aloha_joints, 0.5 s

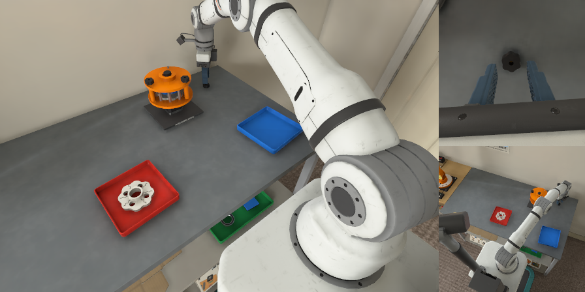R joints 16 66 50 0 64 -64, 762 -201 44, 0 0 -100, 74 -67 0, 36. Torso joints 481. Base. Camera 44 282 541, 55 -43 -72, -61 -80 0
[0.278, 1.156, 0.875, -0.003, 1.110, -1.111, 0.33, 0.481, 0.000, 0.000, 0.000]

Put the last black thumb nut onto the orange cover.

[0.281, 1.185, 0.883, 0.007, 1.072, -1.110, 0.33, 0.481, 0.000, 0.000, 0.000]
